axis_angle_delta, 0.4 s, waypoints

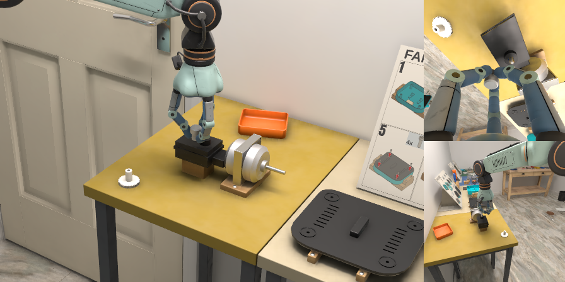R 453 463 965, 3 -4 -100, 72 70 -1, 9, tips 0 -13 145, 7 5 144, -14 7 147. Camera 1320 -379 1650, -60 62 -50, 70 71 3

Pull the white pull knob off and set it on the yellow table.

position: 1.1 -6.1 -7.1; rotation: -0.72 -0.69 -0.01 3.8; gripper: 0.0; thumb: -0.1 1.5 -0.8; index: -1.1 -0.3 -0.6; middle: 2.0 -1.8 -1.6
